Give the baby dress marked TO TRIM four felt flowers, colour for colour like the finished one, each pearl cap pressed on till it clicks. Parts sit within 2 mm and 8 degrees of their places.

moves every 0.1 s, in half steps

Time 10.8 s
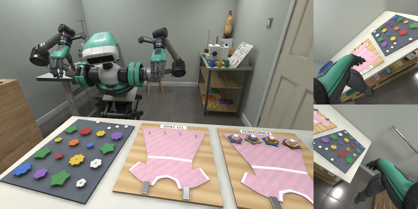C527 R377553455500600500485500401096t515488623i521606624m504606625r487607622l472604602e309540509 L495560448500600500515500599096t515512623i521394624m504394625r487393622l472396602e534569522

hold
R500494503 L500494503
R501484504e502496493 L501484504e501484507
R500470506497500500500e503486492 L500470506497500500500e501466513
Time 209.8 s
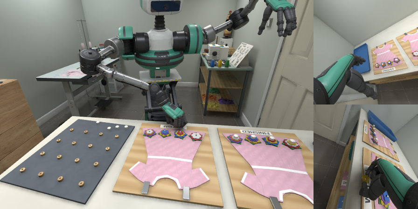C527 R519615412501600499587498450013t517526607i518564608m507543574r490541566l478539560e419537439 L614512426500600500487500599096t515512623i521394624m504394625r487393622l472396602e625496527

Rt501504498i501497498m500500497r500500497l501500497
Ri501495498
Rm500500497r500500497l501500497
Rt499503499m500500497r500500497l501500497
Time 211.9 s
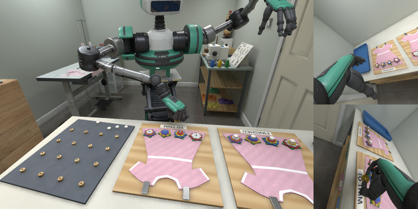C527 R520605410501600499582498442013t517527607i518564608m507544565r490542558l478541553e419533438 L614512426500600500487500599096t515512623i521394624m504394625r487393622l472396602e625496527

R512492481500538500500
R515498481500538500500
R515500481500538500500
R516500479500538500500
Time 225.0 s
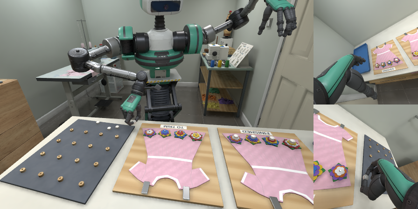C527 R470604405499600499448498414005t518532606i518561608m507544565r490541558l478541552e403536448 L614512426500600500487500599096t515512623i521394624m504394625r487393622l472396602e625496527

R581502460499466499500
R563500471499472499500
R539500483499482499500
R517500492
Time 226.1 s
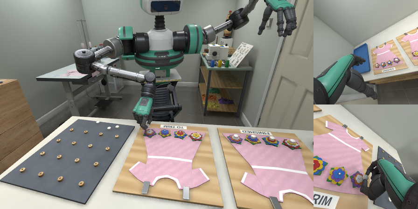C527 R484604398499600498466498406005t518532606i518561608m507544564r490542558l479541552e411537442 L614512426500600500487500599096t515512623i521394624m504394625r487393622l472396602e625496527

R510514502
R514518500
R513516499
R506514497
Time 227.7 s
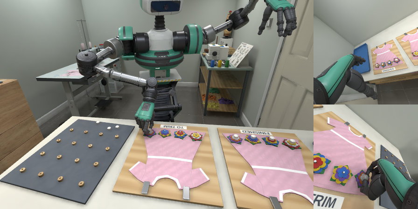C527 R486610397499600498466498406006t518532606i518562608m507544564r490542558l479541552e414540441 L614512426500600500487500599096t515512623i521394624m504394625r487393622l472396602e625496527

Rt500498500i500502500
Rt500497501i500502500
Rt500497501i500503500
Rt500498500m500500501r500500501l500500501
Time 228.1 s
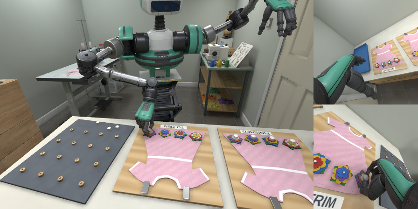C527 R486610397499600498466498406010t518529607i518564608m507544564r490542558l479541552e414540441 L614512426500600500487500599096t515512623i521394624m504394625r487393622l472396602e625496527

Rm500499505r500500503l500499504
R500500500m500499507r500499504l500499503
Rm500499507
Rt499500500m500500505r500500502l500500502
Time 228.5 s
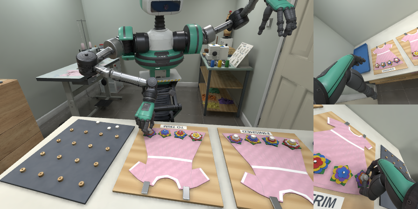C527 R486610397499600498466498406011t518528606i518566608m507543570r490541561l478540555e414540441 L614512426500600500487500599096t515512623i521394624m504394625r487393622l472396602e625496527

Rr500500502
Rm500501502r500500502
R499496501r500500502l500500502
R496480501r500500502
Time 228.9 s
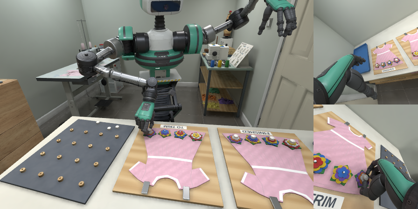C527 R486610397499600498466498406011t517528606i518566608m507544574r490541563l478540557e414539441 L614512426500600500487500599096t515512623i521394624m504394625r487393622l472396602e625496527

R489466502500498500500r500500502
R474466508500486500500
R460476516500472500500r500499501l501499501
R446486521500464500500
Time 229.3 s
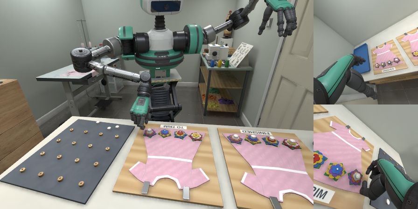C527 R480604399500600498479498402011t517528606i518566608m507544574r490540565l478540559e407536445 L615512426500600500487500599096t515512623i521394624m504394625r487393622l472396602e625496527

R438496522500462500500
R436500522500462500500
R436500522500462500500
R436498522500462500500
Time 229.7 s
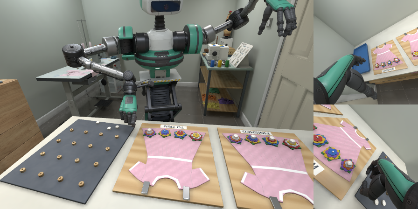C527 R467604404500600498505498400011t517528606i518566608m507544574r490540566l479539559e391532459 L614512426500600500487500599096t515512623i521394624m504394625r487393622l472396602e625496527

R436498522500462500500
R436500522500462500500
R436502522500462500500
R436508519500466500500
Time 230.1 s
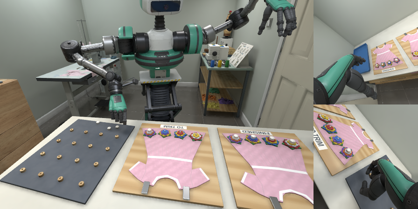C527 R456604408500600498528498404011t517528606i518566608m507544574r490540566l479539559e380529477 L614512426500600500487500599096t515512623i521394624m504394625r487393622l472396602e625496527

R438516519500470500500
R446524518500482500500
R458526514
R477518508
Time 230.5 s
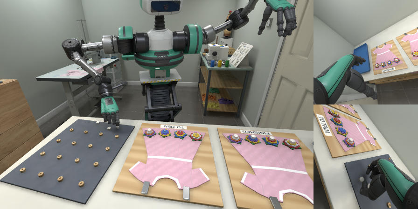C527 R445608412501600498541498409011t517528606i518566608m507544574r490540566l479539559e376528488 L614512426500600500487500599096t515512623i521394624m504394625r487393622l472396602e625496527

hold
hold
hold
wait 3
R504514499
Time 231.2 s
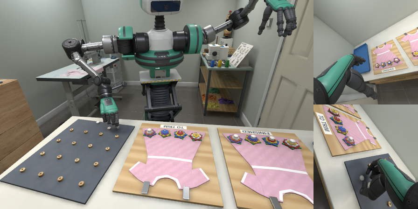C527 R444609412501600498541498409011t517528606i518566608m507544574r490540566l479539559e376528489 L614512426500600500487500599096t515512623i521394624m504394625r487393622l472396602e625496527

R506528497
R506532497
R501524499
R500514500
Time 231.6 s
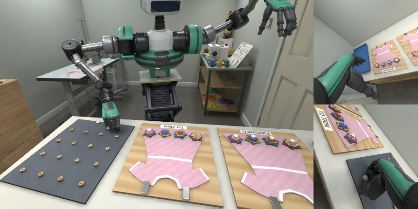C527 R444615412500600498541498409011t517528606i518566608m507544574r490540566l479539559e377529486 L614512426500600500487500599096t515512623i521394624m504394625r487393622l472396602e625496527

hold
hold
hold
Rt500505501i500495500
hold
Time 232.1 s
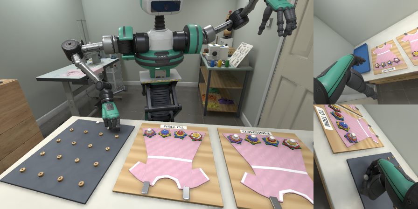C527 R444615412501600498541498409010t517529606i518565608m507544574r490540566l479539559e377529485 L614512426500600500487500599096t515512623i521394624m504394625r487393622l472396602e625496527

Rt500504500i500495500
R500500500t500499499i500499499
Rt501500498i501497498m500500499
Rt501502498i501496497m500500497r500500497l500500497
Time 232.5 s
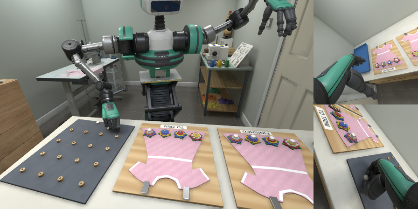C527 R444615412501600498541498409007t518531606i518561607m507544574r490540566l479539559e377529485 L614512426500600500487500599096t515512623i521394624m504394625r487393622l472396602e625496527

Ri501497499l501500497
Rt500503499i500497499m500500497r500500497
Ri500496499m500500497r500500497l501501498
Rt500503499m500500497l500500498
